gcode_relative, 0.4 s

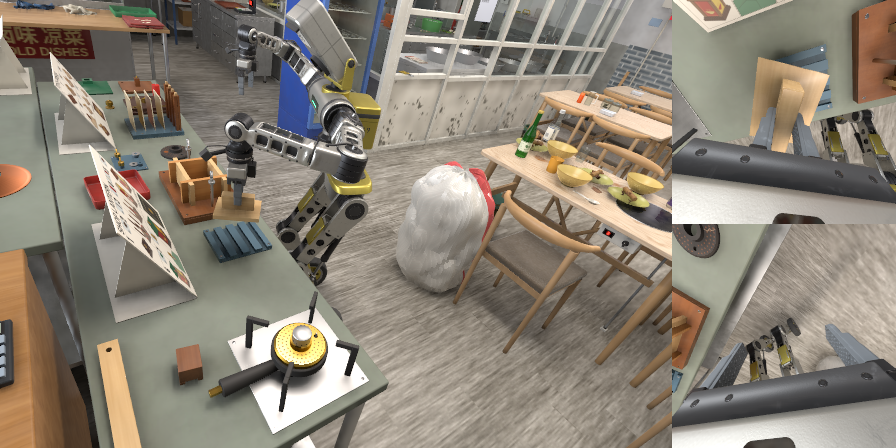R 340 -310 1075, 0 0 -100, -36 -93 0, 110. L 394 424 999, 0 1 -100, -16 -99 -1, 23. Base. Camera 433 1355 1603, -28 -77 -58, -96 23 16

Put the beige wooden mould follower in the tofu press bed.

T2 G91 G1 X37.6 Y-100.4 Z28.8 A0.0 B0.0 C-18.9 S0.0
